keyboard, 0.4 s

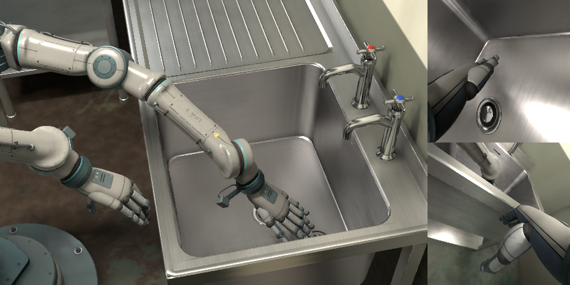R -227 1047 784, 0 100 0, 100 0 -8, 93, tips 15 -10 122, 21 103 119, 4 105 123, -13 105 119, -28 101 98. L 83 1236 861, -9 99 4, -93 -10 37, 27, tips 56 -103 74, 27 -140 92, 4 -150 96, -17 -141 92, -40 -121 80. Camera 1252, -2 73 68, 100 3 0

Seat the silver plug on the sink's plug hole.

L> f2 x1 middle 0 0 1
